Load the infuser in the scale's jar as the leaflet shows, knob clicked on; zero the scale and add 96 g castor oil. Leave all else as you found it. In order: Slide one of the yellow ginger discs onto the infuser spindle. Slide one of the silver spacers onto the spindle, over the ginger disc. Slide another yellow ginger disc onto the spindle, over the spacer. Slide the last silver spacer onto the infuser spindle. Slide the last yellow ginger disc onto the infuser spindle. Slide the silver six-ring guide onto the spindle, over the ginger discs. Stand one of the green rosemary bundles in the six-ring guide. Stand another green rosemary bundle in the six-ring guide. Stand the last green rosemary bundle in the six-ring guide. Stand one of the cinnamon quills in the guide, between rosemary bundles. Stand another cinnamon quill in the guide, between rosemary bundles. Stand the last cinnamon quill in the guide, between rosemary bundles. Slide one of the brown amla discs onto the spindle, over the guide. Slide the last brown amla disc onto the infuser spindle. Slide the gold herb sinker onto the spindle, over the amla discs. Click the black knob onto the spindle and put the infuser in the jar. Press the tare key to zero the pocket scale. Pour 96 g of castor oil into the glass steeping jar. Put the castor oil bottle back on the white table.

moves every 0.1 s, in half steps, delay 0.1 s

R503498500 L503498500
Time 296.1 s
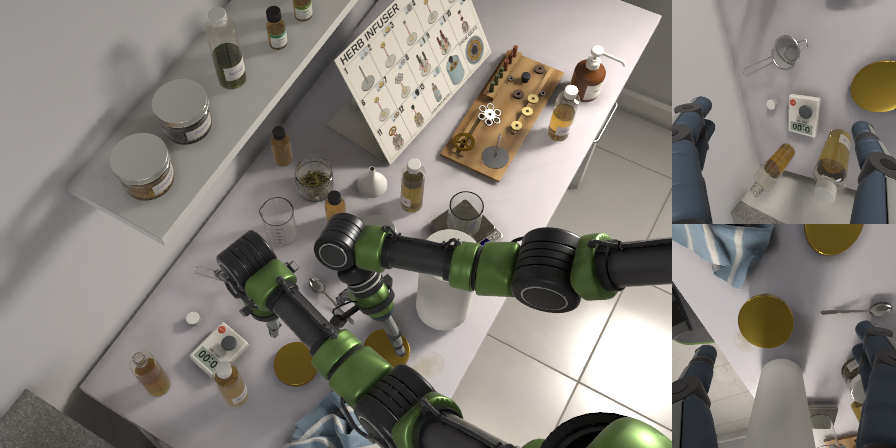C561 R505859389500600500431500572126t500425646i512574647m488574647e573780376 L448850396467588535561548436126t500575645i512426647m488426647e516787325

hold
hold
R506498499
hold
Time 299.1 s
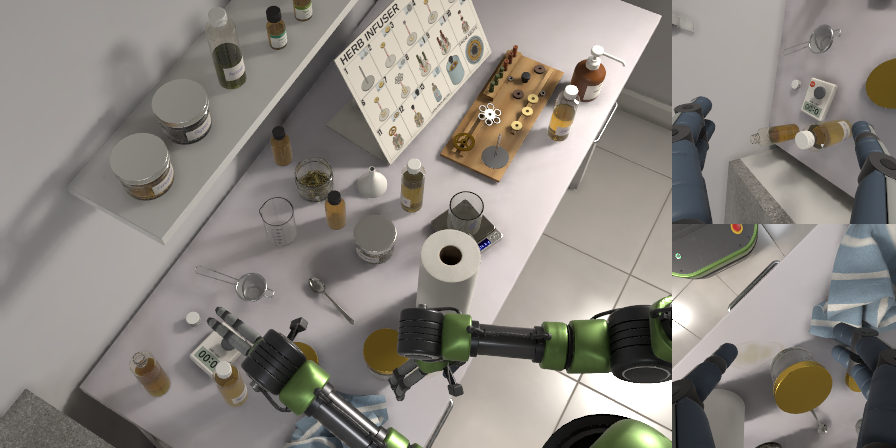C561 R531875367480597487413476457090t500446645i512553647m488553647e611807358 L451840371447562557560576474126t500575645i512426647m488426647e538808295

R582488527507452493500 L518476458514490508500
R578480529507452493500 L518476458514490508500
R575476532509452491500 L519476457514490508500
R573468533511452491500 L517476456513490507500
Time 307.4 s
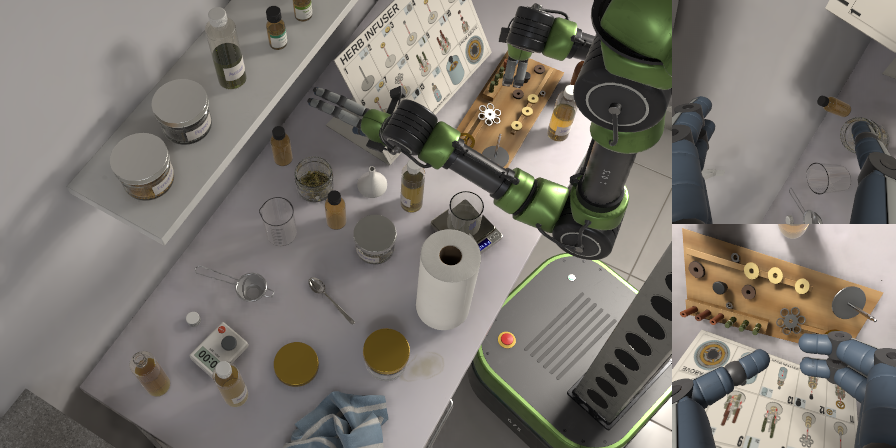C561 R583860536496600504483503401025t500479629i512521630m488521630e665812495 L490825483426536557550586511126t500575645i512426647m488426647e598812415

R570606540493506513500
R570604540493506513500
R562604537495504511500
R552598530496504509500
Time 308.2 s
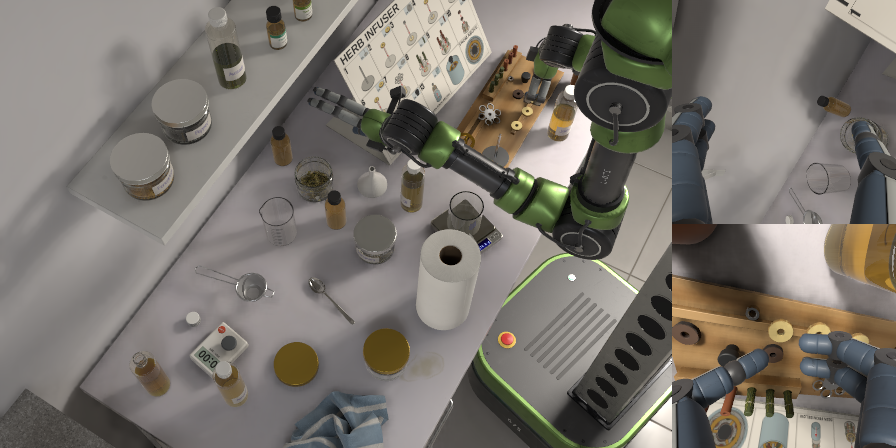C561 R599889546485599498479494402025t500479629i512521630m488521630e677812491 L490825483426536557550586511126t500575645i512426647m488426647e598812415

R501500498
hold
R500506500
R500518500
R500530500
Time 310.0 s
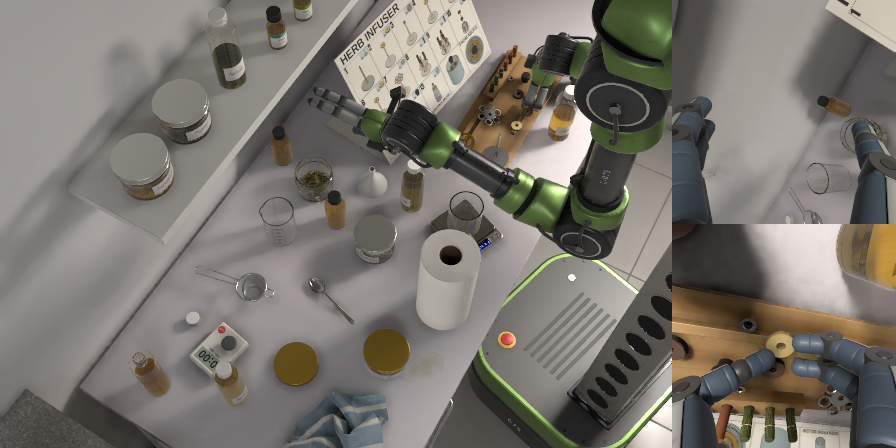C561 R599895546485599498479495402014t500484630i512515631m488513630e676812492 L490825483426536557550586511126t500575645i512426647m488426647e598812415

R501494498
R501482498t500505498i500494498m500497499
R501448498t500504498i500495498m500499500
R497414493500498500500t500502500i500496499m500501501
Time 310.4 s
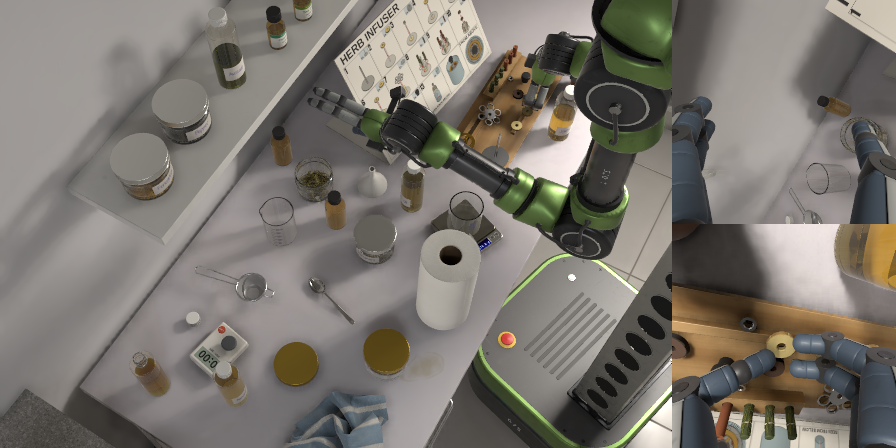C561 R599894546485599498479495402012t500484629i512516631m488511629e676812491 L490825483426536557550586511126t500575645i512426647m488426647e598812415

R488392479500492500500t500501500i500496498
R476394458500484500500
R461422430500476500500t500502499i500496498
R447452410500468500500t500503498m500499500
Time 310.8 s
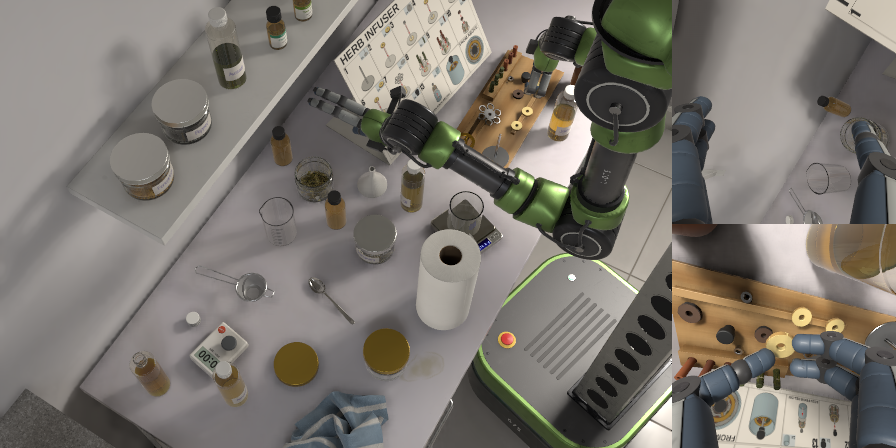C561 R597878542485599497484495401013t500484629i512515631m488512629e679811490 L490825483426536557550586511126t500575645i512426647m488426647e598812415

R439476397500464500500t500504498i500496498
R435484392500462500500i500495498
R435488389500462500500t500505497m500499499
R435490389497462500500
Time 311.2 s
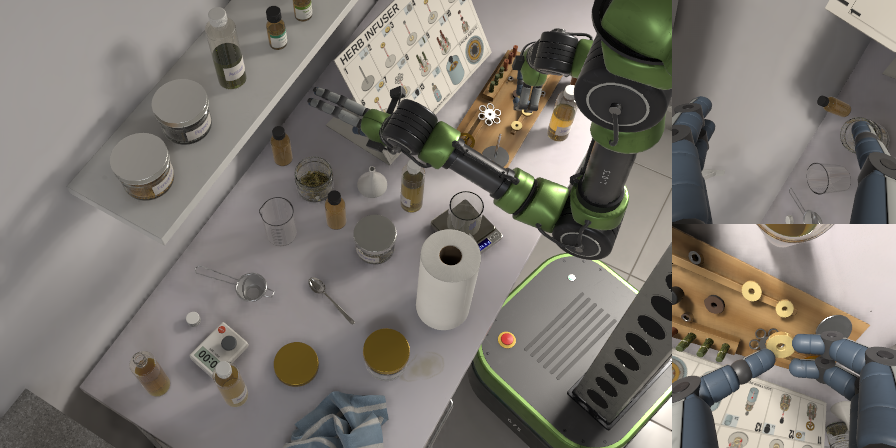C561 R587873526486599495503496400012t500484629i512515631m488511629e679812492 L490825483426536557550586511126t500575645i512426647m488426647e598812415

R437496393497462500500i500494497m500498499
R441498401497466500500i500493497
R460502429499476502500
hold
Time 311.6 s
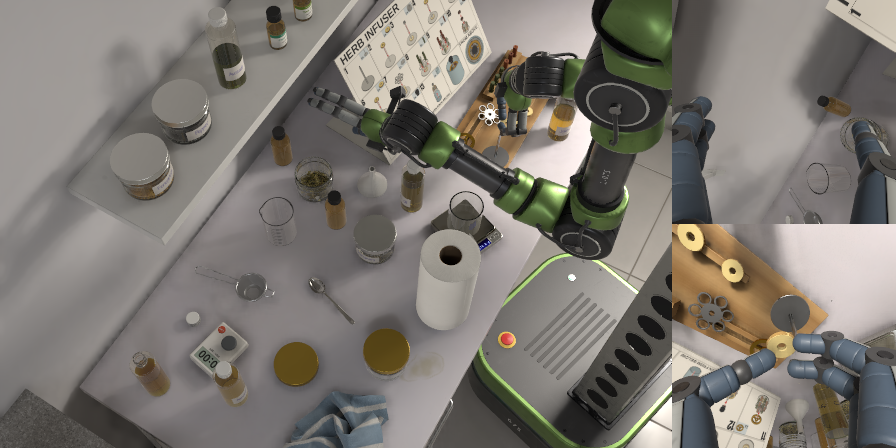C561 R576872509488599492524495403011t500484629i512516631m488509628e674812494 L490825483426536557550586511126t500575645i512426647m488426647e598812415

hold
Rt500503499i500494497m500501501
Rt500501500i500495498m500502502
Rm500502501
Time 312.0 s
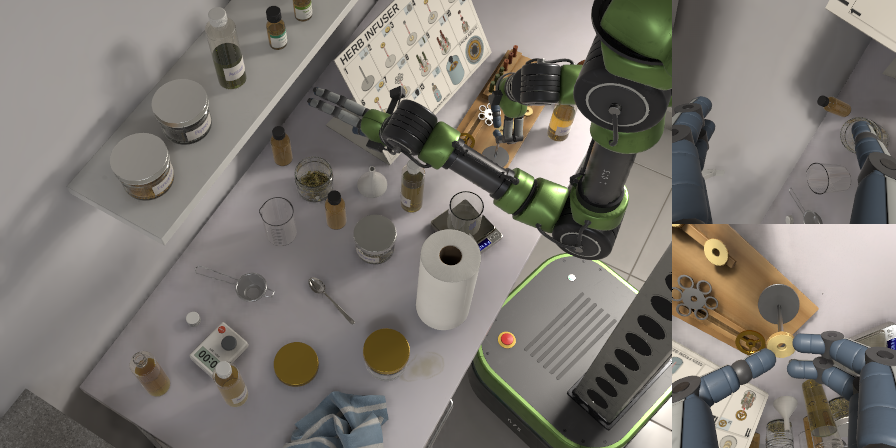C561 R575873506488599492527495404011t500484629i512516631m488510629e672812494 L490825483426536557550586511126t500575645i512426647m488426647e598812415

hold
Rt500502499
R500498500
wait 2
R503504500500500503500
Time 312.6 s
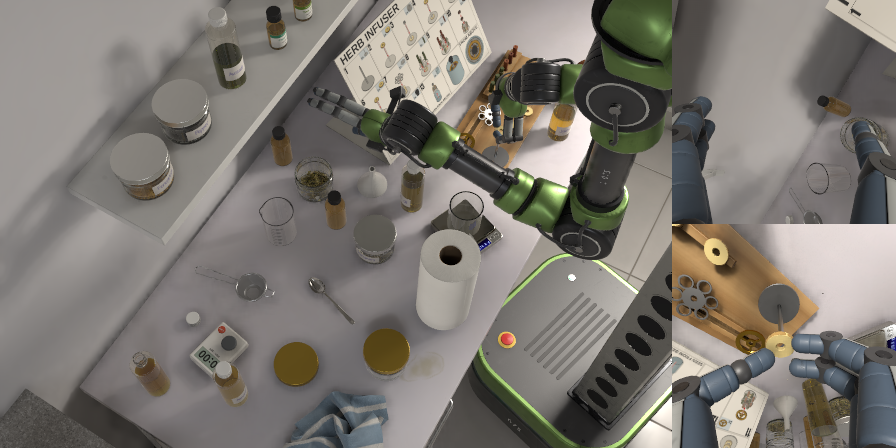C561 R574872506487599491527495404012t500484630i512515631m488511630e672812494 L490825483426536557550586511126t500575645i512426647m488426647e598812415

R502508497504500505500
R504514495
R502520497
R503526500
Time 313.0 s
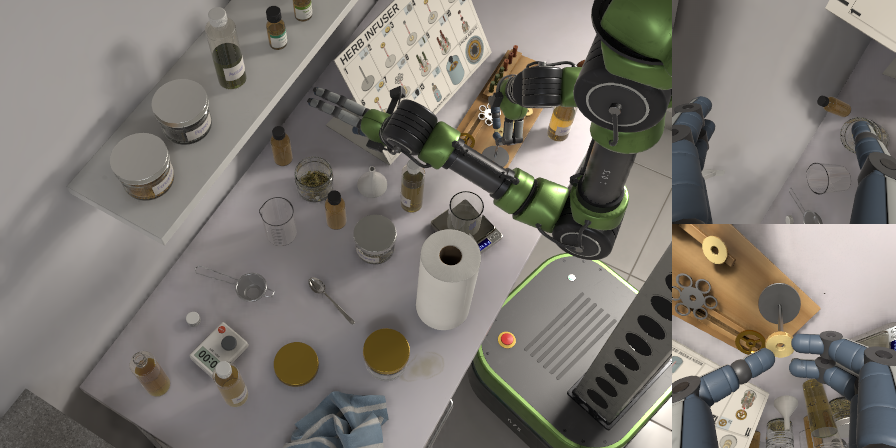C561 R574874506486599493527497404012t500484630i512515631m488511630e673812494 L490825483426536557550586511126t500575645i512426647m488426647e598812415

R503534500
R503548500
R501562498
R503572500
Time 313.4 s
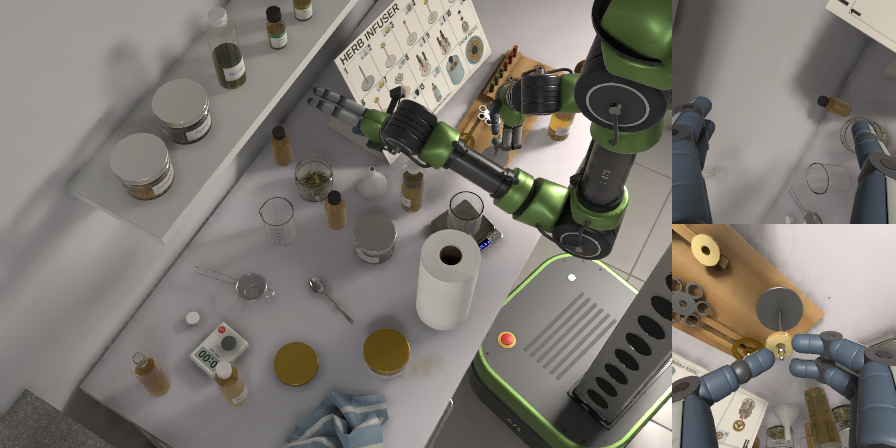C561 R574880506486599493527497404012t500484630i512515631m488511630e673812494 L489825483426536557550586511126t500575645i512426647m488426647e598812415

R503574500
R503568500t500503499
R503558500i500496498
R503538500
